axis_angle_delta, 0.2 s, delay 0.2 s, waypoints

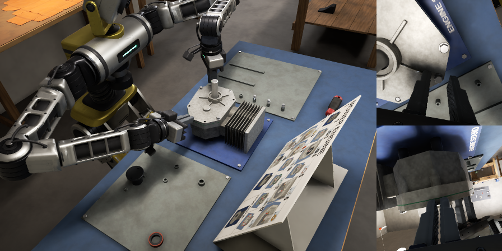R 378 -89 934, 18 91 -37, -98 20 0, 5. L 367 104 945, 0 1 -100, -68 73 0, 23. Base. Camera 770 -687 1577, -40 61 -68, 87 49 -7

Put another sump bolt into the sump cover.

right position: -0.1 0.2 -0.2; rotation: -0.05 0.50 0.87 0.3; gripper: 0.7
left position: 2.6 1.5 1.0; rotation: 0.00 0.00 1.00 20.9; gripper: 2.4
base: 0.0 0.0 0.0
